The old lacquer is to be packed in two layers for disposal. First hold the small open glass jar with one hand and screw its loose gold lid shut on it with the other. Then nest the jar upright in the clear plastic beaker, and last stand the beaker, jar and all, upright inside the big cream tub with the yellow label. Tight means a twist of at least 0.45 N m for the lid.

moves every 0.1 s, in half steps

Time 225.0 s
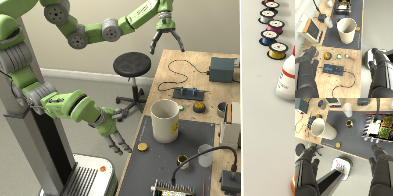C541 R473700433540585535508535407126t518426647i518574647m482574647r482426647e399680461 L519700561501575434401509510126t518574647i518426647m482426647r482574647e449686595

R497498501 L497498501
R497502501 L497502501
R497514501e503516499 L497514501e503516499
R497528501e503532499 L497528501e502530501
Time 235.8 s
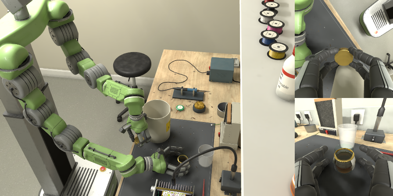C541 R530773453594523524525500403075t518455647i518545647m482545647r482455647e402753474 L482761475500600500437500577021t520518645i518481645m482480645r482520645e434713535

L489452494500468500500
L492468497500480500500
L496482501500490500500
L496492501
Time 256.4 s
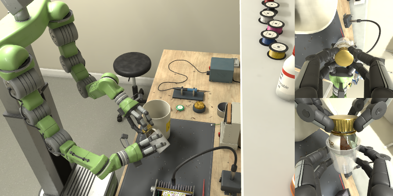C541 R503744455587507549530414460059t518463647i518538646m482536646r482465646e392756473 L492734468562550440536413465018t521516644i518482645m482481644r482520645e414746556

L512510491i498534482m498535481r498463480
L506504494i498533483m498535482r498463480
L503502497i498533483m498535482r498463480
Li498533483m498535482r498463480
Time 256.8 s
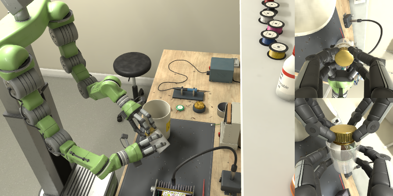C541 R503744455587507549530414460059t518463647i518538646m482536646r482465646e392756473 L494736465562550440536413465018t521516644i518482645m482481644r482520645e415746555

Li498533483m498535482r498463480
L499498504i498533483m498535482r498463480
Li498533483m498535482r498463480
Li498533483m498535482r498463480
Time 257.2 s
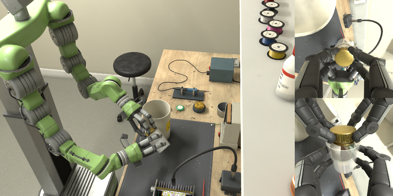C541 R503744455587507550530414460059t518463647i518538646m482536646r482465646e392756473 L495736465562550440536413465018t521516644i518482645m482481644r482520645e415746555

Li498533483m498535482r498463480
Lt499488495i499518493m499519493r499480492
Lt500501500i500501500m500501500r500499500
Li500499500m500499500r500501500
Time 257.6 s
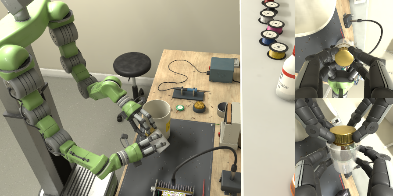C541 R503744455587507550530414460059t518463647i518538646m482536646r482465646e392756473 L495736465562550440536413465020t522517645i518481645m482480644r482521646e415746555

Lt499501500i500499500m500499500r500501500
Lt499501500i500499500m500499500r500501500
Lt500502500i500498500m500499500r500502500
Lt499508501i500494501m500494501r500505500
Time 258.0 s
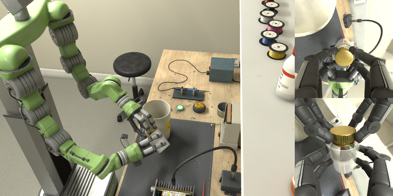C541 R503744455587507550530414460059t518463647i518538646m482536646r482465646e392756473 L495736465562550440536413465025t522519645i518478645m482477645r482524646e415746555

Lt498510501i500492501m500492501r500506500
Lt497509501m500492501
Lt498503501i500497500m500496501r500502500
Li500499500m500500501
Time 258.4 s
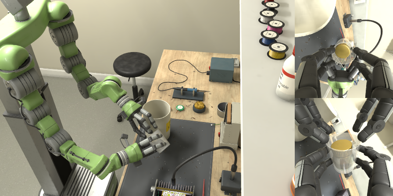C541 R503744455587508549530414460059t518463647i518537646m482535646r482464646e392756473 L495736465562550440536413465042t519530646i518471646m482469646r482530646e415746555

hold
L494496506m500502500
L487488512
L477476522
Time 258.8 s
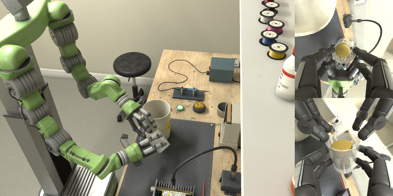C541 R503744455587507550530414460059t518463647i518537646m482535646r482464646e392756473 L494735466562550440535413465041t519529647i518471646m482471647r482530646e415746556

L464462534
R494502504503500503500 L463460527500496506500
R487508506509498510500 L471476502498492518500
R476518506522498521500 L484498486499482533500
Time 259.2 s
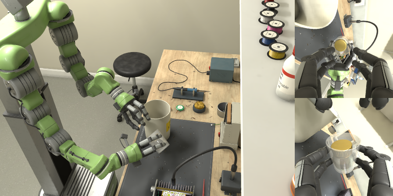C541 R502745456586509550533416457059t518463647i518537646m482535646r482464646e391756473 L487729470561553441541415467041t519529647i518471646m482471646r482530646e413744556

R461532509537498533500 L494516487499472551500
R447546513548498545500 L499524491498464559500
R439554516554498556500 L499526496500460559500
R436556519557500559500 L499526496502456558500
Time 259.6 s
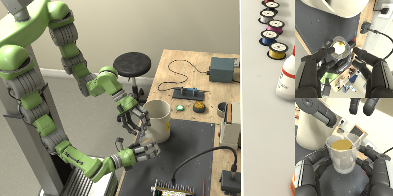C541 R492755457581518555556449435059t518463647i518537646m482535646r482464646e386757475 L486735467549574454577439483041t519529647i518471646m482471646r482530646e420735546

R436556519556502558500 L499526496506454555500
R446554515546504550500 L501526496509452552500
R462548512531504537500 L502528494512448549500
R478538507518502521500 L500528494513446545500
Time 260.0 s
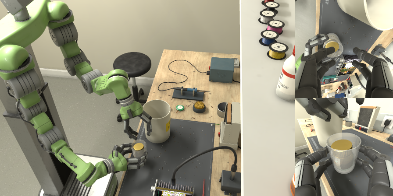C541 R482765460576526560564492423059t518463647i518537646m482536646r482465646e381758479 L486740467531590471595470509041t519529647i518471646m482471646r482530646e428722537

R490530505507500509500 L500530494517446542500
R497522503 L502528494518448538500
R499512502 L501522496518452532500
R499504502 L499516497517462523500
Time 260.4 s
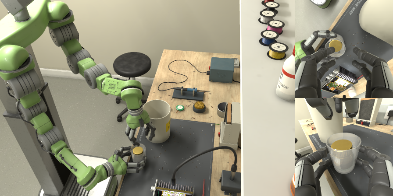C541 R480772461574527561564500423059t518463647i518537646m482536646r482465646e381758479 L486748465507600494588497548041t519529647i518471646m482471646r482530646e436707528

L498510499512476513500
R497500503 L497504501506488506500
hold
hold
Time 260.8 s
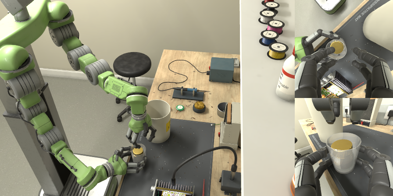C541 R480772461574527561564500423059t518463647i518538646m482536646r482465646e381758479 L486750465500600501581499558041t519529647i518471646m482471646r482530646e439700525

L499498504498500499500
hold
L499500504t500495500i500504500m500505500r500495500
L499502504
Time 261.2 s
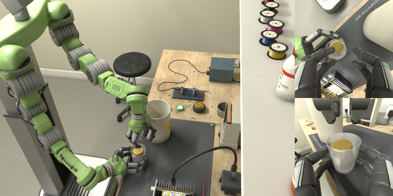C541 R480772461574527561564500423059t518463647i518538646m482536646r482465646e381758479 L486750465500600500581500558040t519527647i518472646m482472646r482529646e439700525

L498508506t500495500i500504500m500505500
L498516506t500496500i500504500m500505500r500495500
L499522504t500497500i500504500m500504500
L499524504498500499500t500499500i500501500m500501500r500499500
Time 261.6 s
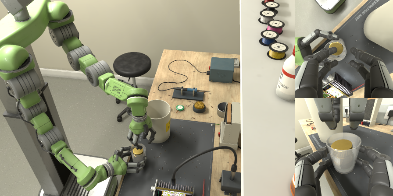C541 R480772461574527561564500423059t518463647i518538646m482536646r482465646e381758479 L486753465500600500581499558028t519521646i518477646m482478646r482523646e439703525

L497524503t500494498i500508498m500508498r500493498
L496524505t500499500i500501500m500501500r500498500
L497520503t500497499i500504499m500504499r500496499
L499518504t500502501i500499501m500497501r500502501
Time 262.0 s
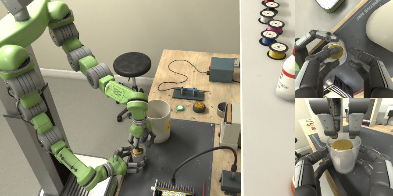C541 R480772461574527561564500423059t518463647i518538646m482536646r482465646e381758479 L486759465500600500581500558022t519518646i518481646m482482646r482519646e439706526

L499514504t500502501i500499501m500498501
L499510504
hold
Lm500498501
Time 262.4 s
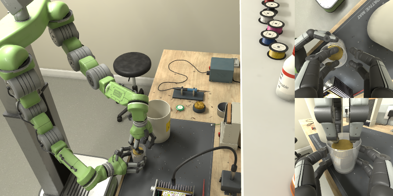C541 R480772461574527561564500423059t518463647i518538646m482536646r482465646e381758479 L486760465501600499581500558024t519520647i518480646m482481646r482520646e439707526

hold
Lm500497501
hold
Rt500506499i500491499m500491499r500508499 Lt500495500i500505500m500503501r500496500
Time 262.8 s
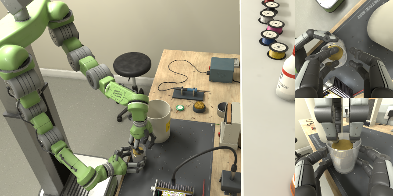C541 R480772461574527561564500423059t518463647i518538646m482536646r482465646e381758479 L486760465501600499581500558024t519520647i518480646m482481646r482521646e439707526

Rt500501500i500499500m500499500r500501500
Rt500499500i500501500m500501500r500499500 Lt500495500i500505500r500495500
Rt500498500i500501500m500501500r500498500 Lt500495500i500505500m500504500r500495500
Rt500498500i500501500m500501500r500498500 Lt500495500i500505500m500505500r500495500
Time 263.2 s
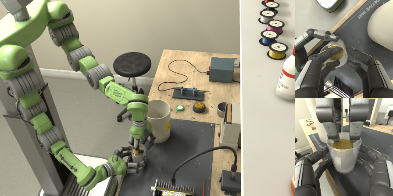C541 R480772461574527561564500423063t518462647i518540646m482538646r482463646e381758479 L486760465501600499581500558012t519514647i518485647m482483646r482515646e439707526

Rt500497500i500502500m500502500r500497500 Lt500495500i500505500r500495500
Rt500492500i500508500m500509500r500491500 Li500505500m500504500r500495500
Rt500490500i500510500m500511500r500489500 Lt500500499i500505500m500504501r500495500
Ri500507500r500491500 L496504505i500501500m500504501r500495500
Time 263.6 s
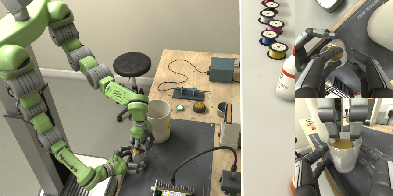C541 R480772461574527561564500423077t519454647i518547647m482545647r482455647e381758479 L486760465501600499581500558005t519511647i518490647m482487646r482510647e439707526

Lt500501500m500504501r500500499
Lm500505500r500500499
Li500500499m500506500
Lt500498499i500503499m500502499r500497499
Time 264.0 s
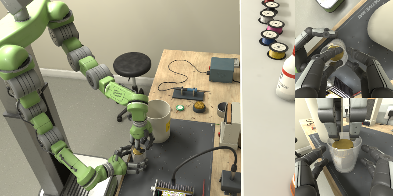C541 R480772461574527561564500423083t519451647i518549647m482549647r482451647e381758479 L486761465501600499581500558006t519512647i518490647m482491647r482512647e439708526

Lt500489495i500517493m500514493r500483493
Lt500480490i500530484m500527484r500470484
Lt500475485i500536476m500535476r500463476
hold
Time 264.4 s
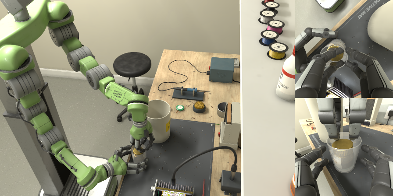C541 R480772461574527561564500423083t519451647i518549647m482549647r482451647e381758479 L486761465500600499581500558001t519509646i518493646m482493646r482509646e439708526

Lt499476486r500465477
hold
hold
L499496504500500500500
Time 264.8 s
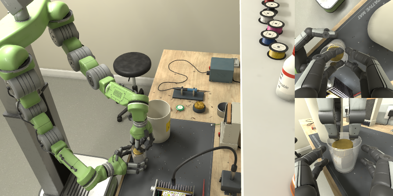C541 R480772461574527561564500423083t519451647i518549647m482549647r482451647e381758479 L486761465500600499581500558000t519509645i518492646m482493646r482509646e439708526

L499488504
L499476504
L496464505499500497500
L495446507
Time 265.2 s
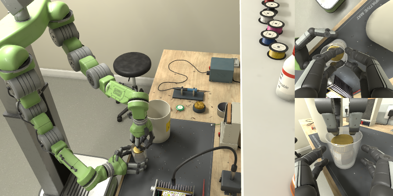C541 R480772461574527561564500423083t519451647i518549647m482549647r482451647e381758479 L486758465500600499581500558000t519509645i518492646m482493646r482508646e439706526

L495430509
R494494500 L495416509t499478487i500535476m500533478
R489488496 L494412511
R481478487499500502500 L493410512
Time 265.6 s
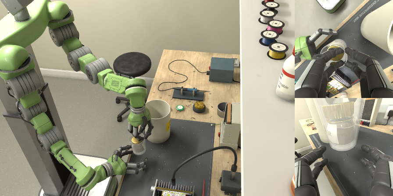C541 R479771460574527561564500423083t519451647i518549647m482549647r482451647e380758479 L486741466501600499581500558000t519509645i518492646m482493646r482508646e439698526

R473470480 L495410513
R467460473497504503500 L493410512
R467456469495508507500 L495412513
R467452467491512512500 L500420519500502500500
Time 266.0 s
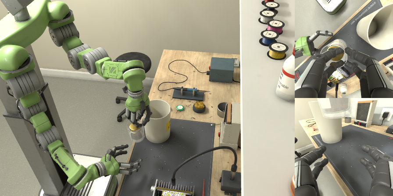C541 R473764454575531558561501421083t519450647i518549647m482549647r482451647e379756478 L485722468501600499581500558000t519509645i518492646m482493646r482508646e439684527

R470452466491516514500 L507432528503504499500
R470452466490518516500 L517452542503508499500
R470454466490516516500 L526470556501510496500
R475456470491514514500 L535486568502512494500e509504533
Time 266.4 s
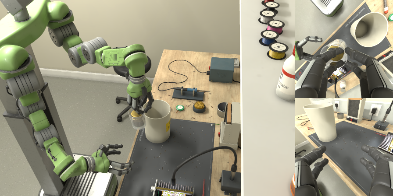C541 R466754446577543546551501414083t519451647i518549647m482549647r482451647e378753477 L489711476502600500584498554000t519509645i518492646m482493646r482508646e439675532

R477462475493514512500 L539496576504514495500e513516534
R483474481495510509500 L541500576504516495500e513516534
R489482490496506505500 L541500576505516493500e512510536
Re502498494 L537500569505514493500e512510532
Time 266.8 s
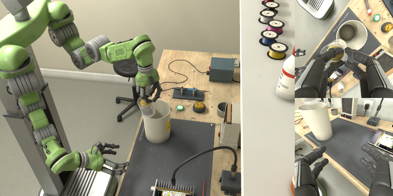C541 R463749441577550539544501410083t519451647i518549647m482549647r482451647e378751476 L498711492507600501590493544000t519509645i518492646m482493646r482508646e442678540

Re501496498 L531500560504512495500e512512526
L520500544503508497500e511508517
L511498527503504499500e507502509
L503498514
